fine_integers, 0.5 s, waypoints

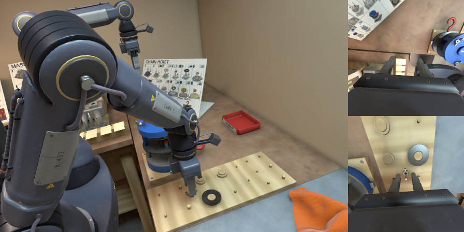R 408 -104 50, -1 0 -100, -2 -100 0, 30. L 372 346 312, 0 0 -100, 0 -100 0, 62. Base. Camera 300 -563 525, 18 87 -45, 95 -28 -16
40762,-10421,4960,-31396,384,91,2972,37201,34569,31234,-31398,7,30,6235,0,0,0

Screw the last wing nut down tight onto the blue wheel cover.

40902,-10404,2642,-31462,545,-15,2972,37210,34568,31229,-31404,8,14,6235,11,8,0
